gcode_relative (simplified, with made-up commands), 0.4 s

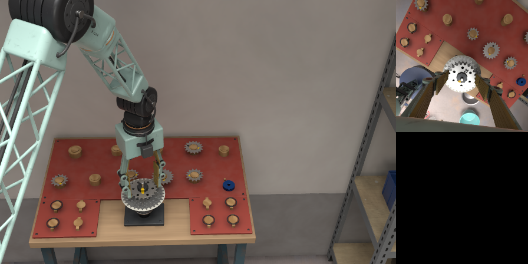R 627 -338 142, 0 0 -100, 44 -90 0, 87. Base. Camera -513 -428 1343, 76 -5 -65, -4 -100 3

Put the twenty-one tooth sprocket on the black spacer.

G91 G1 X0.1 Y0.1 Z-9.2 A0.0 B0.0 C0.0 S77.9
